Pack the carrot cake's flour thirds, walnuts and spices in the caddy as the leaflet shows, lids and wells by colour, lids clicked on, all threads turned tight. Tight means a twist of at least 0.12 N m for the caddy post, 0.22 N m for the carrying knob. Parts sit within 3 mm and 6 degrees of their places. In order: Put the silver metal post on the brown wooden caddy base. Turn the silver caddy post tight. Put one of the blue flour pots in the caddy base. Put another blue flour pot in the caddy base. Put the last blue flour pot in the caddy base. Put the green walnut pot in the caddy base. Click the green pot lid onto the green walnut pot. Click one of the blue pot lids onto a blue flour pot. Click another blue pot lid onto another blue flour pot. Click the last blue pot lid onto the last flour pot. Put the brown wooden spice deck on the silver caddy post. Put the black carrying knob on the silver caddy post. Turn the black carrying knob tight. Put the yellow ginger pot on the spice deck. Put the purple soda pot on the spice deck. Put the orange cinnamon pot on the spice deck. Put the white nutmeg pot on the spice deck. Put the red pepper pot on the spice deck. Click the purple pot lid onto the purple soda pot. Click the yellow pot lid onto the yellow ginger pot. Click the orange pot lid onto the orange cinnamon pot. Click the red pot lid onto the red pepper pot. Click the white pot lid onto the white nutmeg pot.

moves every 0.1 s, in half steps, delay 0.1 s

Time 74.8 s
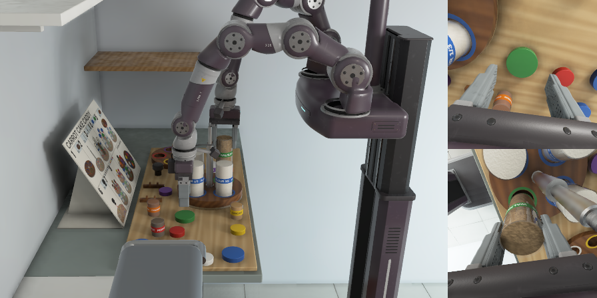C522 R507660655500600501400500503053e533539667 L479681603500600500503500400072e513563601

hold
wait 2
R503498502
hold
hold
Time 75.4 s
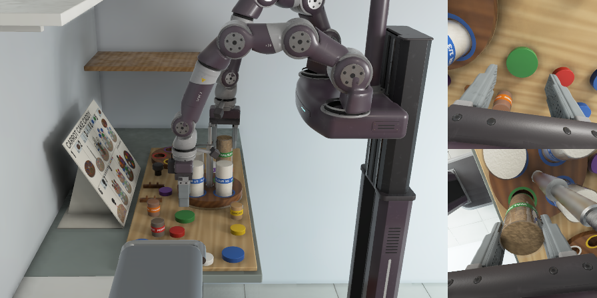C522 R507660655500600501400500503053e533539667 L479682603500600500503500400072e513563601

hold
R500508500 L502516501
R500520500 L502534501
R501526503 L502550501
R501522503 L500556500
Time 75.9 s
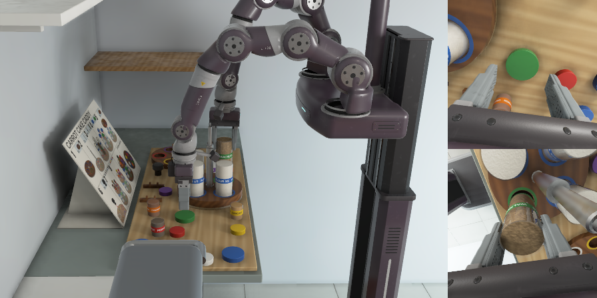C522 R507662655500600501400500503053e532541667 L479685603500600500503500400072e512567601

R502516501 L503550499
R503512499 L504538501
R504516501 L503520502
R503522502
